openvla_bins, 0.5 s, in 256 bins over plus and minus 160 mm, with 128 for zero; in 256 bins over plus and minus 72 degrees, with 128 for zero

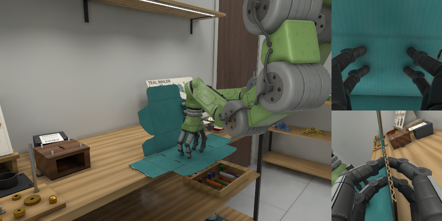R 81 -9 1127, -74 25 -62, -58 22 78, 0, tips 18 -7 145, 18 5 146, -18 8 147, -18 -4 146. L 105 164 973, -4 97 25, -69 16 -70, 62, tips 18 38 147, 18 -40 146, -18 -37 147, -18 38 147. Base. Camera 377, -1 -98 -20

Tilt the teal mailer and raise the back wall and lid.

148 130 108 126 126 127 0 128 128 127 128 129 130 128 128 129 128 127 129 118 122 137 150 122 151 121 128 128 128 128 129 128 128 127 128 128 128 128 128 128 128
